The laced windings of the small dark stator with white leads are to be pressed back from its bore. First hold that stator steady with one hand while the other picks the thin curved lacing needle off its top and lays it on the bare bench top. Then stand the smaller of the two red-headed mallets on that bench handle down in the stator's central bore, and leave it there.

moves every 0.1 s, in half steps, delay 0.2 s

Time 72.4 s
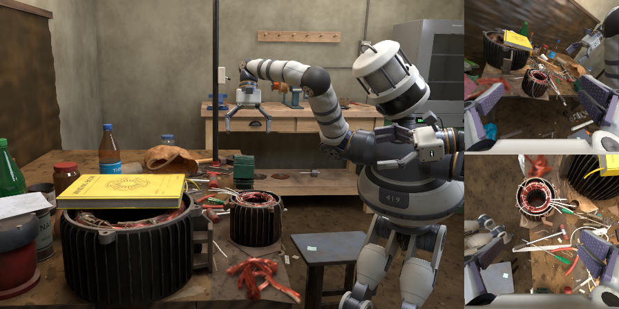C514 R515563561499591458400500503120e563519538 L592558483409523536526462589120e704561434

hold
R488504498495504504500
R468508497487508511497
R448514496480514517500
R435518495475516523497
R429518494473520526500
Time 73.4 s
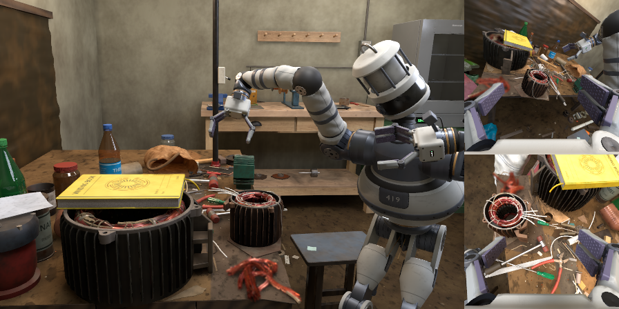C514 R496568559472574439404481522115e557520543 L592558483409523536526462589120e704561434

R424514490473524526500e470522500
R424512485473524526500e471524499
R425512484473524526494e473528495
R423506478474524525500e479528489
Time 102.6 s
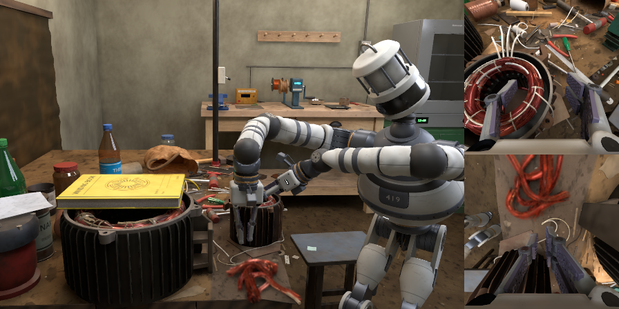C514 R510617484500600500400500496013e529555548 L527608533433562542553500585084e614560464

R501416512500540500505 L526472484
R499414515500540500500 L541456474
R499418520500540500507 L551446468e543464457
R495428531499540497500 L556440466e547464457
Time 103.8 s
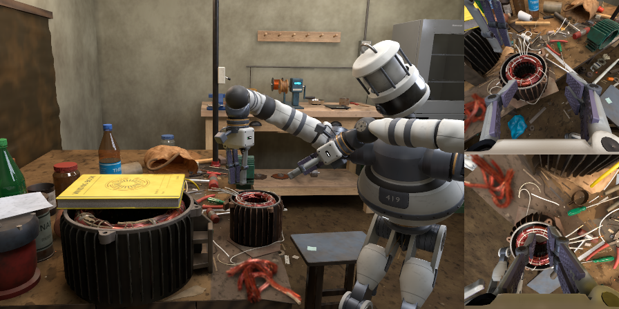C514 R506587515503600493429507570020e528543577 L552581517433561542553500585084e637544446

R480506616497530494505e506562593
R480506616497530494500e510568584
R480506616497530494500e515568575
R480516616497532494500e521566572
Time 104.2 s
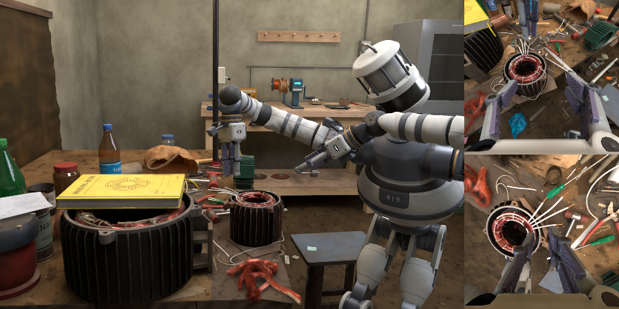C514 R502587537505599488446513583025e529552598 L555578515433561542553500585084e642543444

R482532608497530494500
R489564578497524496500
R495592545499516497500
R501604512501508498500
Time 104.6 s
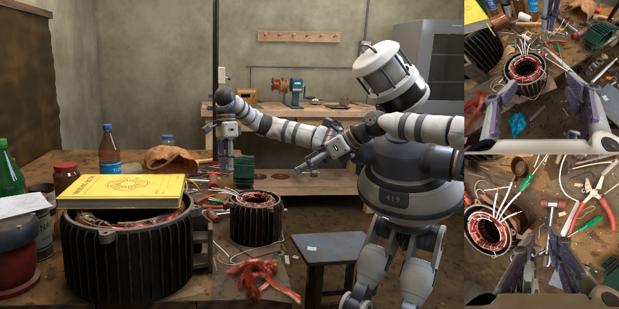C514 R498594560506598482467519593025e535568616 L555578515433561542553500585084e642543444

R505598496
R506578489
R503556490
R501530494
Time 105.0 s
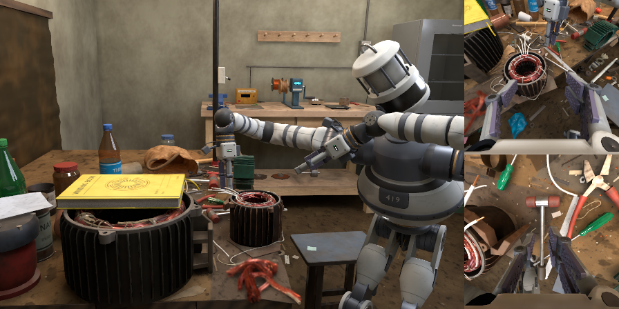C514 R499613561506598482471519594025e538574621 L555578515433561542553500585084e642543444

hold
hold
R500500500
hold
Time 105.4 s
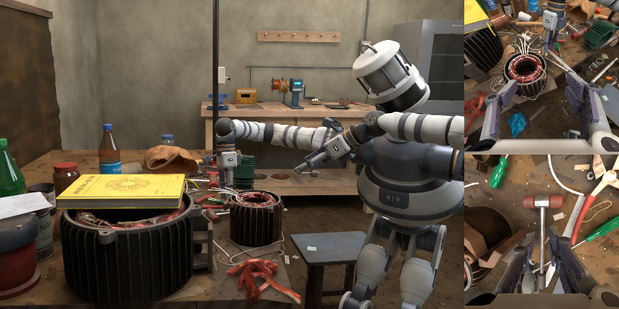C514 R499616560506598482471519594025e538574621 L555578515433561542553500585084e642543444

R499514497
R502536492
R503554490500502500500
R503556490
R502550492
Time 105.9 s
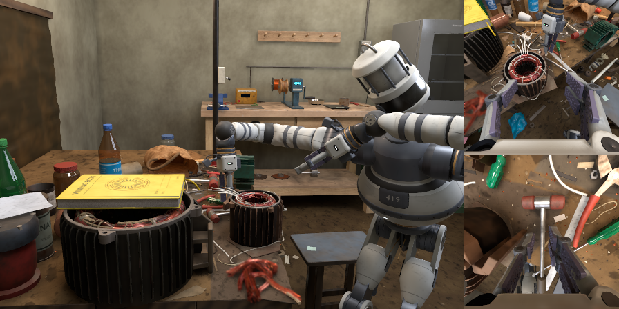C514 R499621559506598482471519594025e538575621 L555578515433561542553500585084e642543444

R502540492
R501528494
hold
hold
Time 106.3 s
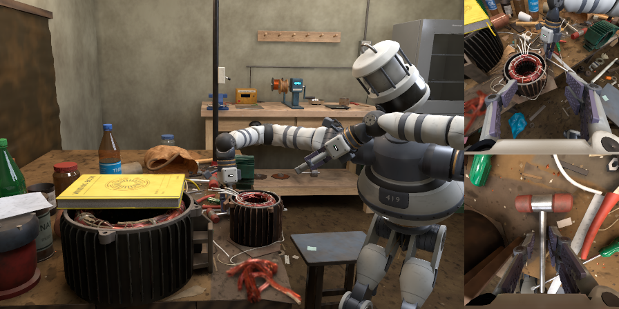C514 R500631557506598482471519594025e538575621 L555578515433561542553500585084e642543444

hold
R500500500500500500475
hold
hold
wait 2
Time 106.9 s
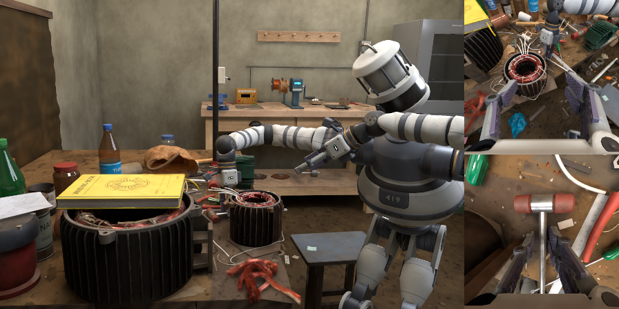C514 R500631557506598482471519594025e538575621 L555578515433561542553500585084e642543444

hold
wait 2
R499492502
R498480504
R497464505
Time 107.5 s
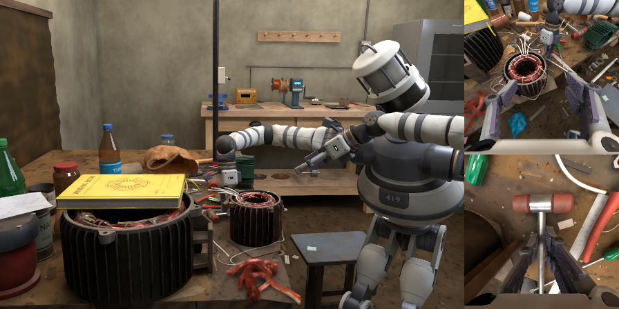C514 R500631557506598482471519594011e538575621 L555578515433561542553500585084e642543444

R499456506
R498452508
R498458508
R499470506
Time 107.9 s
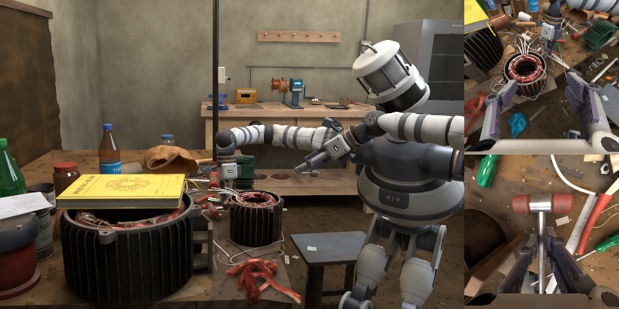C514 R499624559506598482471519594011e538575621 L555578515433561542553500585084e642543444

hold
hold
hold
R498466504
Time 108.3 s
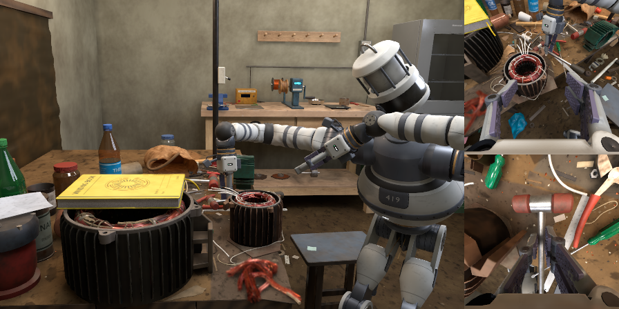C514 R499620559506598482471519594011e538575621 L555578515433561542553500585084e642543444

R495432509
R496402507496498503500
R497390501494494508500
R499382488489490512500
R501382476487488516500
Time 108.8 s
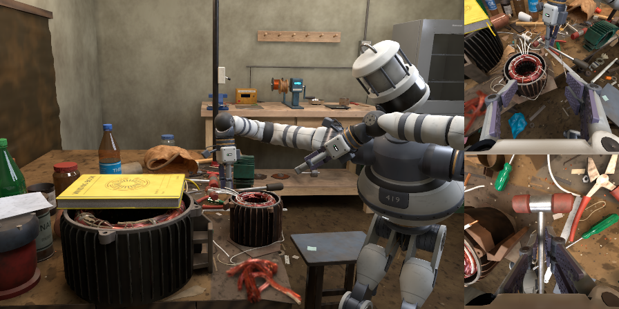C514 R498607561505598480471520593011e537572620 L555578515433561542553500585084e642543444

R502386461482484522500
R505394451478480525500
R507406443477480527500
R507416443475480526500e491482486
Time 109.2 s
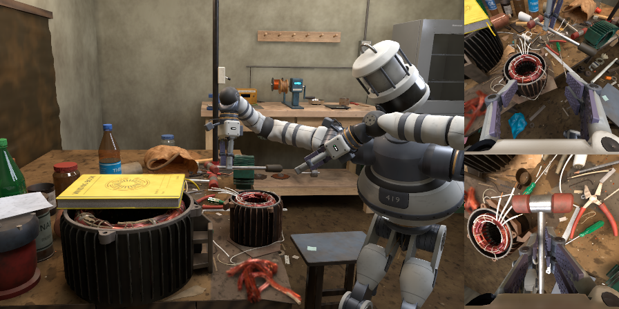C514 R499585555495595471459525588011e535567617 L555578515433561542553500585084e642543444

R511428445475480526500e494492490
R512436446475478526500
R516442447475480527500
R517448450475480527500
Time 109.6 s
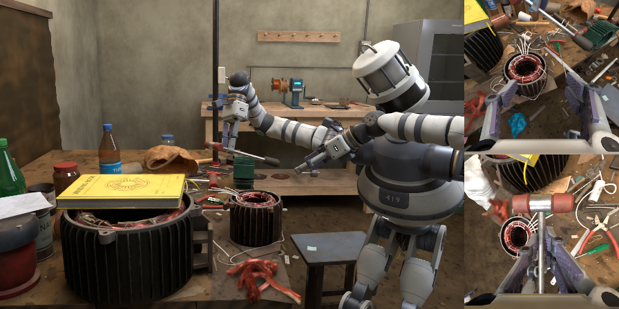C514 R500571546485589457445529578011e534564614 L555578515433561542553500585084e642543444

R519454454475480526500
R519460454475478526500
R521464455475478526500
R523468456477480527500
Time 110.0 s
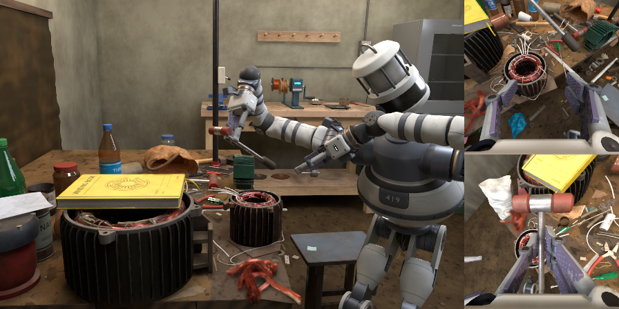C514 R504559534475575438427528563011e534564615 L555578515433561542553500585084e642543444

R524470458477480527500
R524472458475480526500
R526476459475480526500
R526478459475480526500
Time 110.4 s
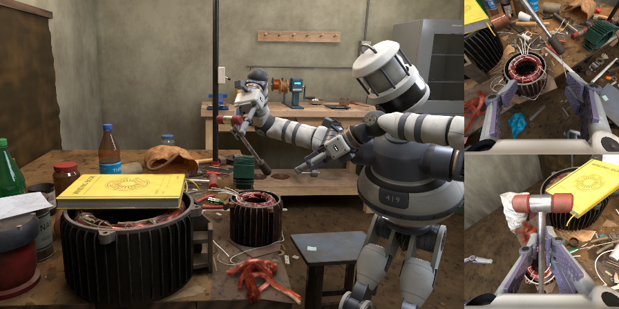C514 R508553525472559424415522548011e536566617 L555578515433561542553500585084e642543444

R525480461477478527500
R526482462477478527500
R525484465479482523500
R523486469480484521500
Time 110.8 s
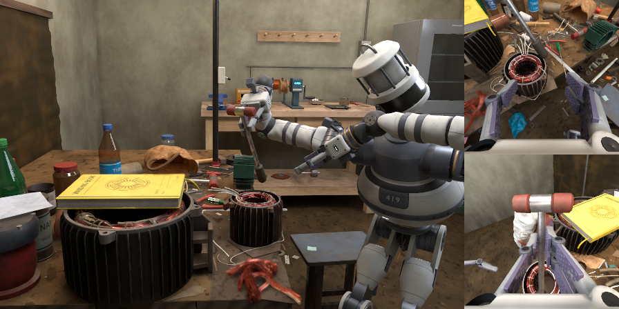C514 R513549518474543413407513534011e537568619 L555578515433561542553500585084e642543444

R517488475485486517500
R512492481489490512500
R506496492495494506500
R504498497496498503500
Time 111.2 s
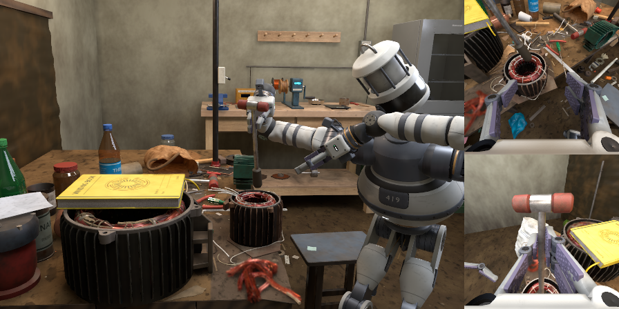C514 R517546511480526406402501521011e537570620 L555578515433561542553500585084e642543444

hold
hold
R499524506496500500500
R501552512490500502500
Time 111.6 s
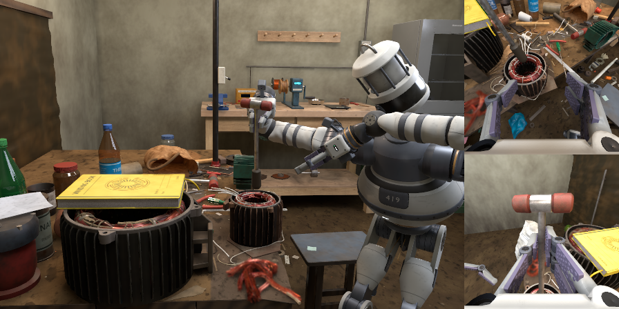C514 R518546510481524405402500519011e538570620 L555578515433561542553500585084e642543444

R502578517485500503500 L500500500
R504590518485500503500
R504596513487500503500
R503592508491500500500
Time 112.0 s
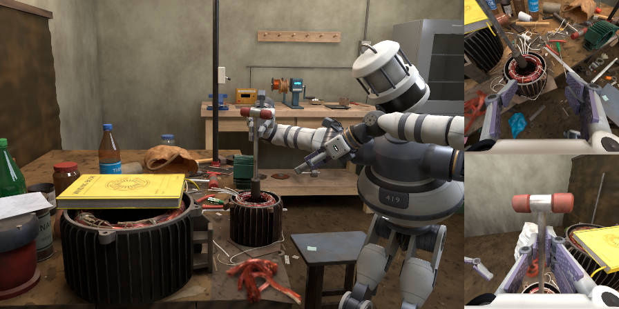C514 R518555512481517403402500519011e542576626 L555578515433561542553500585084e642543444

R502582501496500500500
R500572496
R499558493500500500500
R499544493
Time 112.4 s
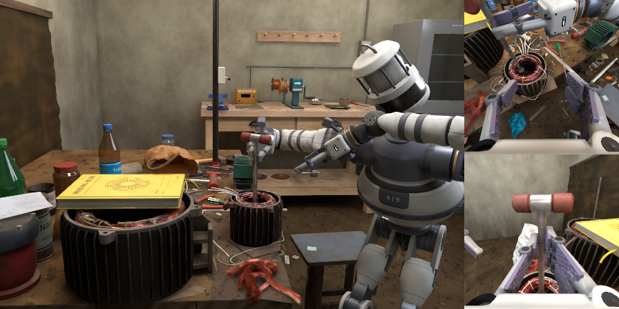C514 R519573514480509402402500520011e551583632 L555578515433561542553500585084e642543444

R499532493
R499522493
R500512496
hold
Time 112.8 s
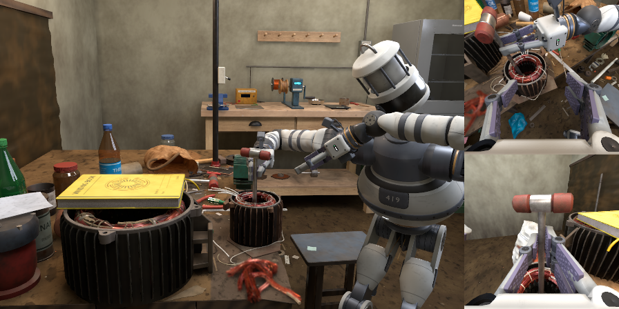C514 R518584512480509402402500520011e550583632 L555578515433561542553500585084e642543444

hold
hold
R500504500
R498506499498500499528
hold
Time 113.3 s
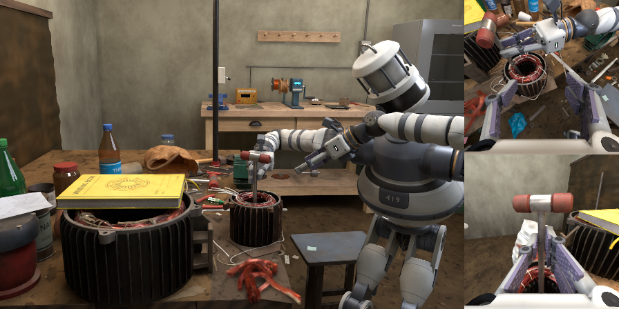C514 R518584512480509402402500520011e550583632 L555578515433561542553500585084e642543444

hold
hold
hold
R500502500
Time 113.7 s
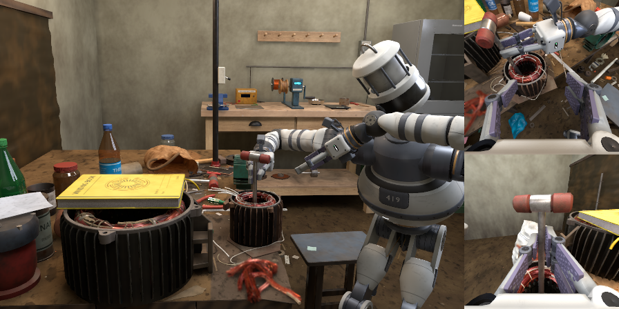C514 R518585512481509402402500520015e550583632 L555578515433561542553500585084e642543444

hold
hold
R500500504
R502498526503500499500
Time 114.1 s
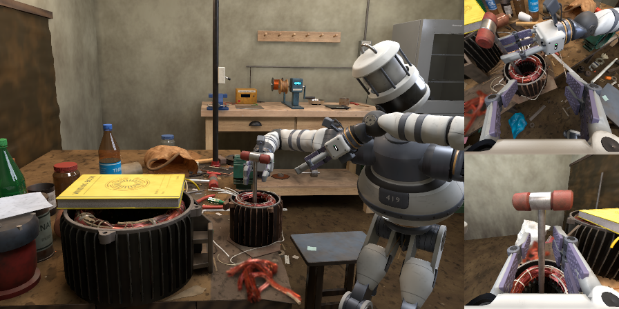C514 R518585512481509402402500520040e550583632 L555578515433561542553500585084e642543444

R506492550507500499500
R509484565515498497500
R508478567525498495500e543512522
R504478558532498494500
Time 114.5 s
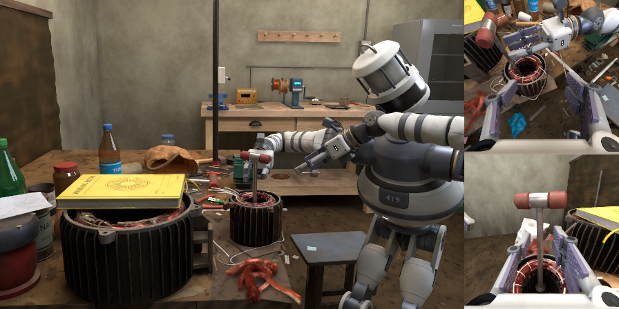C514 R519584518480512403402500520040e555586635 L555578515433561542553500585084e642543444

R498478546537500494500
R494480542538500492500
R493478539538500492500
R495480536533500492500
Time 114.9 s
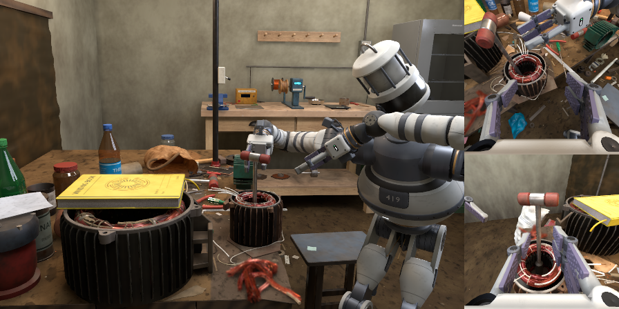C514 R519579530482536409402500519040e559585638 L555578515433561542553500585084e642543444

R496482529528500494500
R497486523522500496500
R496490516517500498500
hold
